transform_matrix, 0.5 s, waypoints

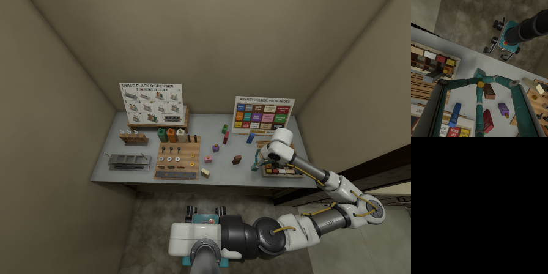R 383 -304 218, -3 7 -100, 16 99 6, 12, tips 0 -10 198, 12 7 199, -11 7 199. Base. Camera 53 -8 1100, 50 2 -87, 3 -100 -1
matrix: -0.987 0.160 -0.032 0.383 0.158 0.985 0.067 -0.304 0.042 0.061 -0.997 0.218; gripper: 0.012; thumb: 0.000 -0.010 0.198; index: 0.012 0.007 0.199; middle: -0.011 0.007 0.199
base: 0.000 0.000 0.000

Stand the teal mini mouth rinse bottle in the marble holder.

matrix: -0.432 0.900 0.058 0.357 0.899 0.424 0.112 -0.466 0.076 0.101 -0.992 0.218; gripper: 0.013; thumb: 0.000 0.007 0.192; index: -0.014 -0.008 0.187; middle: 0.016 -0.005 0.187
base: 0.000 0.001 0.000
